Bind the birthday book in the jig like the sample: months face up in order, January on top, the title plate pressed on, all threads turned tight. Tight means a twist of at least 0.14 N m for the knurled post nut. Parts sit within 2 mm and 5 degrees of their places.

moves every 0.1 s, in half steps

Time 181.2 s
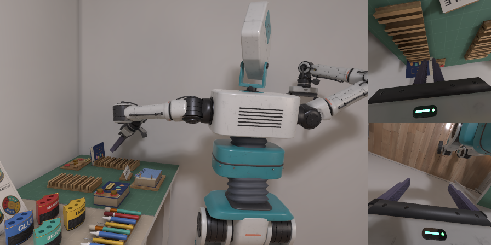C510 R652553590500600500400500493128e699499534 L404616623437577512482501402016e438549541

L453486551506502538500
L453484554506502538500
L453484554506500538500
L455486553506502538500
L456490551508502537500
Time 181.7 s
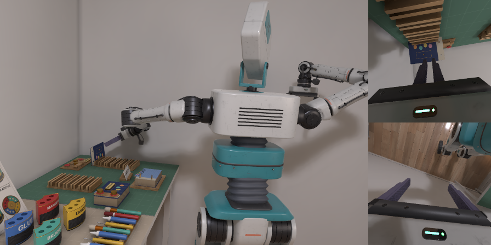C510 R652553590500600500400500493128e699499534 L393612637416553516482500402016e444556554

L461518545507500535500
L469548539505502529500
L483562521502502516500e543538540
L494558505
L499534498
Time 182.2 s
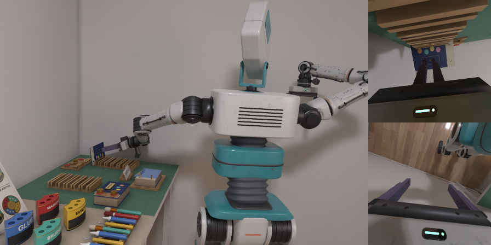C510 R652553590500600500400500493128e699499534 L386624645407534518481500402016e455566566

L500514497
hold
hold
L500500500
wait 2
L484502502
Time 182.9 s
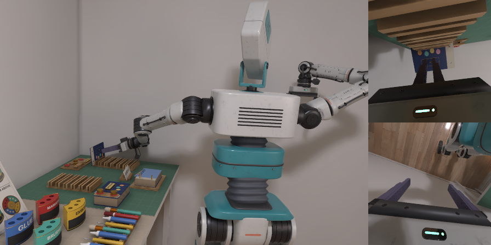C510 R652553590500600500400500493128e699499534 L386625645408534518481500402016e456567566

L468506504
L468506504500498500500
L480504503
L491500502
hold
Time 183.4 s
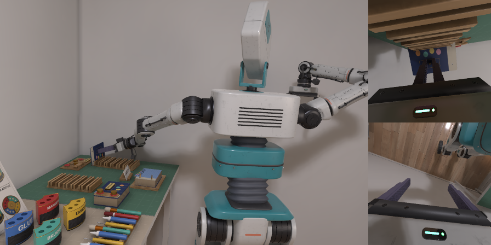C510 R652553590500600500400500493128e699499534 L380625645407534517482500402016e459569569

L498500501
L498500501500500500484
hold
L499500498
hold
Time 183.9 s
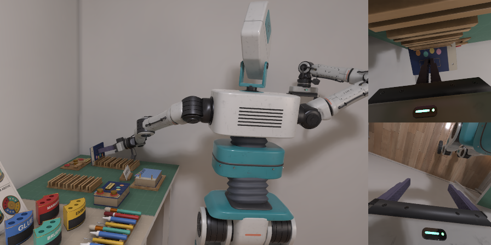C510 R652553590500600500400500493128e699499534 L380625646408534517482500402006e459568569

hold
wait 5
L497504500
hold
hold
hold
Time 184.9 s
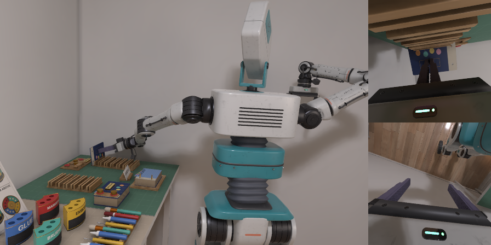C510 R652553590500600500400500493128e699499534 L380625645407534517482500402005e459569569

L493474500
L490444500
L488416501
L496406498500500497500
L518424481497500487500e452448457
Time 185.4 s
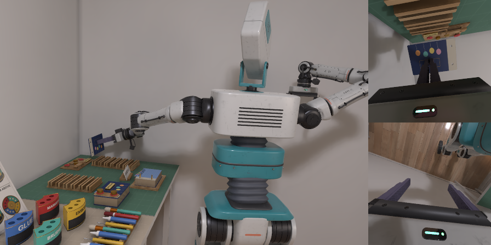C510 R651553590500600500400500493128e699499534 L378609645408535517482500402005e451561564

L542456463496500475500e451450447
L561488451496498468500
L571510448495498464500
L574520446492498463500
L576520444492498463500
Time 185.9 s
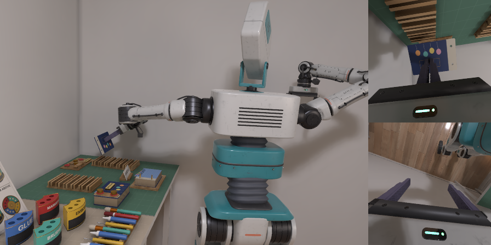C510 R652553590500600500400500493128e699499534 L394605633422561515482501402005e441551549

L576520444494498462500
L576520444494498462500
L579520445494498462500
L579520445492498460500
L579518445492498460500
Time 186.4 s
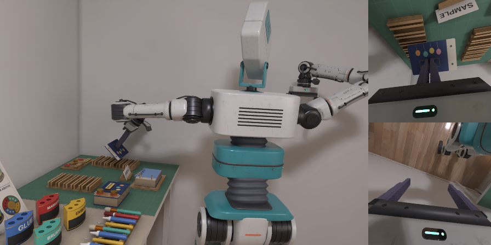C510 R652553590500600500400500493128e699499534 L415610617448585510483501401005e436546537

L580518446494498462500
L580518446494498462500
L579516445492498460500
L581514445492498460500
L581516445494498462500
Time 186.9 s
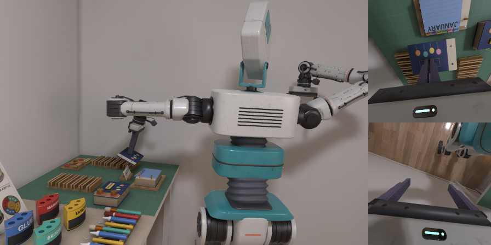C510 R651553590500600500400500493128e699499534 L437614602480598504485501401005e435541526

L581514445494498462500
L581512445492498460500
L580512446494498462500
L575516450493498465500
L550532464495498474500
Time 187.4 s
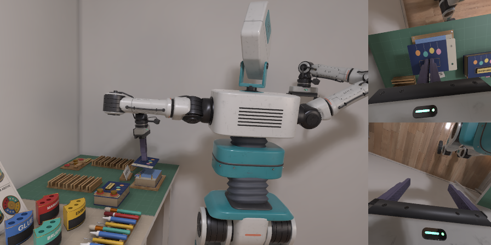C510 R652553590500600500400500493128e699499534 L459617587514599498486500401005e435536516

L525542483497500487500
L508530494499500496500
L502510499
hold
hold
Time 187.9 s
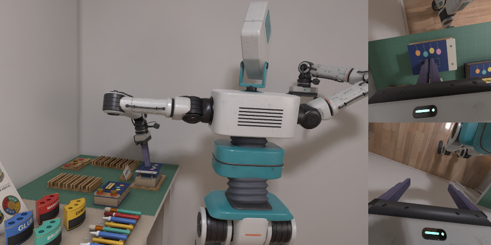C510 R651553590500600500400500493128e699499534 L462623585520598497486500401005e435536516

L500500500
hold
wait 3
L501504502500500503500
L501510502498500504500
L500514500500500503500
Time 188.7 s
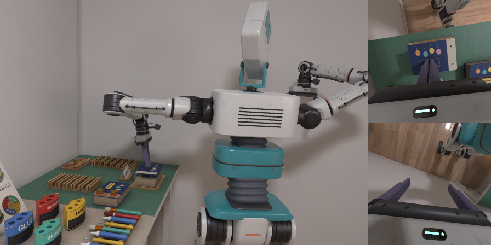C510 R652553590500600500400500493128e699499534 L462625585519598497486499401005e434537517

L500516500
L500516500
L500516500
hold
L500502500
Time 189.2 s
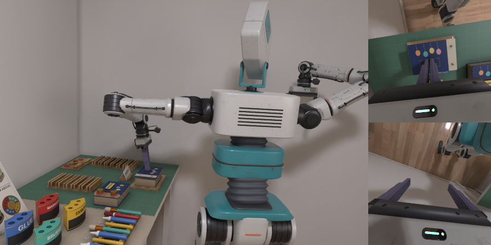C510 R652553590500600500400500493128e699499534 L462628585518598497486500401005e434537517

hold
hold
L500510500
L500518500498500501517
L500514500
hold
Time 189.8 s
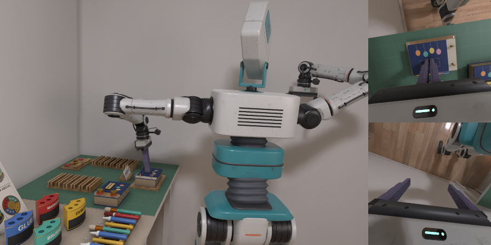C510 R651553590500600500400500493128e699499534 L462631585518598497486499401005e434538518

hold
hold
hold
hold
hold
R507490487509508498500 L500474500
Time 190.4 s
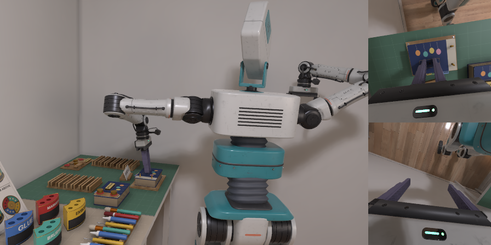C510 R652553590500600501400500494128e699499534 L462630585518598496486499401022e434538518

R515478473515516496500 L504448502
R521470461519520495500e514530449 L524438512502508499500
R523468457524522495500e506522430 L544440522500518500500
R523466457524524495500e495510415 L559446528500524500500
R524464456522526493500e483500405 L567454532500526500500
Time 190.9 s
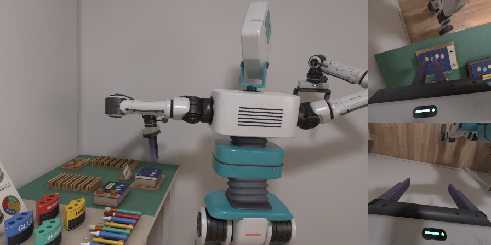C510 R657544579507597521401504515128e702506517 L473614590517598495473500404022e434539522

R526462455522526493500e471500394 L568458533500528500500e507526568
R526462455524524495500e462504391 L568458533500528500500e508520577
R524462456524524495500e465516406 L567456532500528500500e514518577
R524464456524526495500e472528428 L566460530499528498500e518516577
R527464456524526495500e477534440 L552468525499522498500
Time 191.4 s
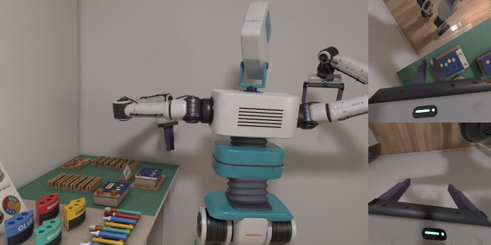C510 R664534567520589540408503540128e693510491 L491603599515598490448499414022e438545542

R526462458522524493500e480532447 L537478519500514500500
R521468461518520494500e490528470 L520488510
R515478473513514497500
R509488488506508498500
L500500500
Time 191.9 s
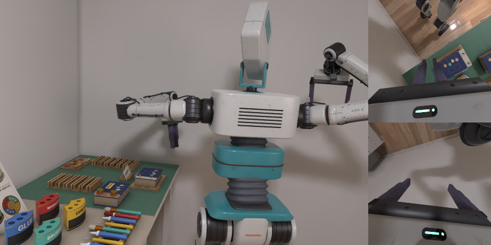C510 R669527559530582548415500552128e690517483 L495600600515598489445499417022e440546549

R500500500500500500500
hold
hold
hold
B499500505
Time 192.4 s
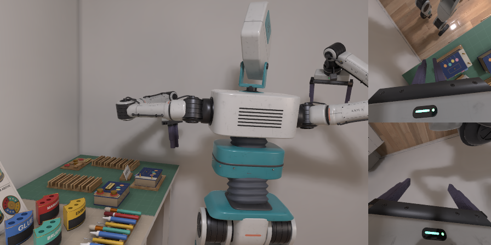C510 R669527560529582548415500552128e690517483 L495600600515598490445499416022e440546548

B499500515
B500500526
R498500501 B501500535
B500500544
L499500498 B500500553
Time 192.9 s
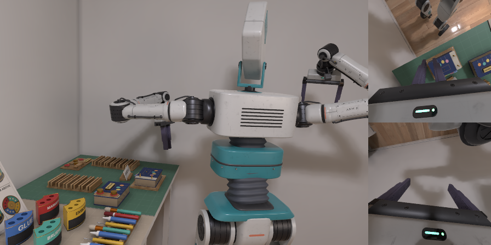C510 R662528572523583552409500541128e693517496 L484600589516598491456499410022e437546534

B500500560
B500500566
R498500501 B500500571
B500500575
R500500500 L499500498 B500500577
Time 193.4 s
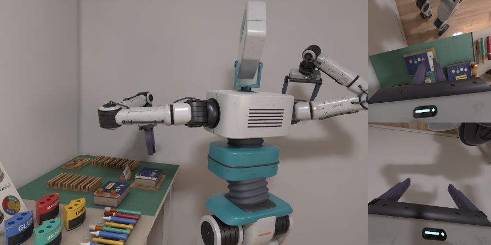C510 R643527593508583556401500515128e693516527 L467600562518598496482499402022e436546497

B500500578
B500500577
B500500575
B500500571
B500500567
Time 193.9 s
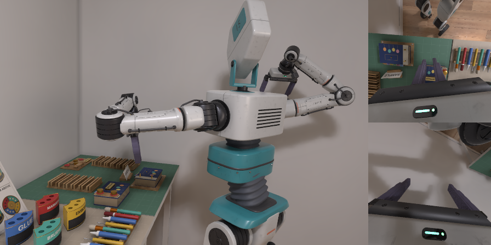C510 R617528610492583556401500486128e684516562 L457600530518598501511500401022e447546458

B500500561
B500500554
B500500545
L500500503 B500500536
B500500527
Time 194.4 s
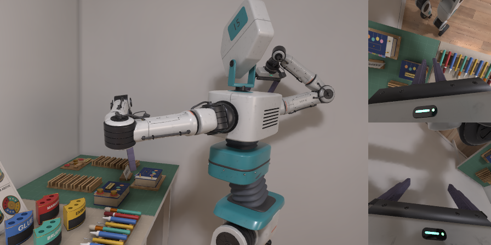C510 R599527616482583553405500468128e672516582 L456600509517598505529499404022e460546434

B500500517
R503500500 L501500502
B503500494
B508500482
L498500501 B513500471
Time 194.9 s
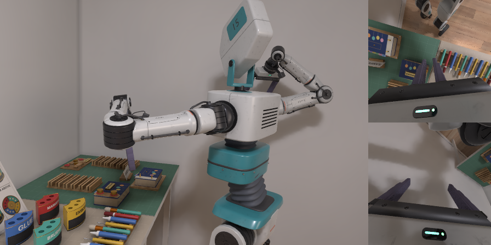C510 R599527617482582554405500470128e671517584 L454600512517598504527499404022e459546435

R498500501 B518499460
L498500501 B522499450
L500500503 B526499442
R500502500 B529498435
B532498430
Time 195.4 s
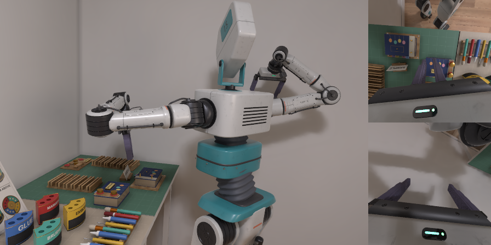C510 R610527618494582556400500491128e673517571 L446600547518598500506499400022e436546468

B533498426
R501500502 L501500502 B533498425
B533497425
B532497428
B530498432
